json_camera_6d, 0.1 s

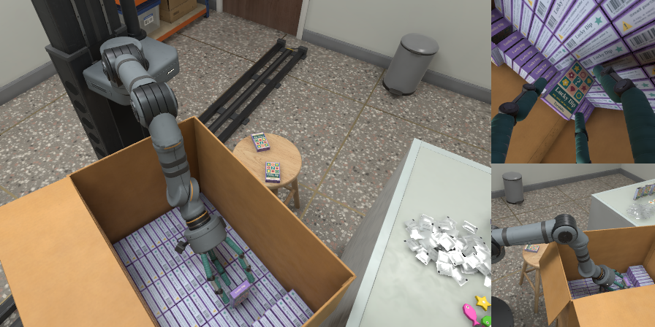R -31 335 880, 45 88 14, -45 8 89, 84. Base. Camera 1469, 5 -64 -77
{"arm": {"position": [-0.031, 0.335, 0.880], "rotation": [-0.774, 0.464, -0.432, -0.447, 0.084, 0.891], "gripper": 0.084}, "base": [0.000, 0.000, 0.000]}

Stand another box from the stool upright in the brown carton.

{"arm": {"position": [-0.030, 0.333, 0.878], "rotation": [-0.773, 0.464, -0.432, -0.447, 0.085, 0.891], "gripper": 0.084}, "base": [0.000, 0.000, 0.000]}
